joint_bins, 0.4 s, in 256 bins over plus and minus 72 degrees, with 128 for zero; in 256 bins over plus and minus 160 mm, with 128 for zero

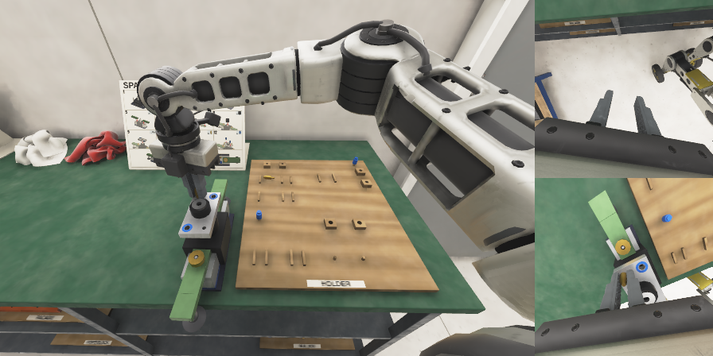R joints 104 9 -104 78 -74 82 102, 472 3 950, 0 0 -100, -59 -81 0, 11. L joints 132 100 -115 120 -88 108 -16, 290 436 978, -1 0 -100, -62 -79 0, 36. Torso joints 377. Base. Head -20 40. Camera 119 -29 1259, 72 -26 -64, -34 -94 0

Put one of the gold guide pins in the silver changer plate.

128 128 128 128 128 128 128 50 128 128 128 128 128 128 128 83 128 128 128 128 128 128
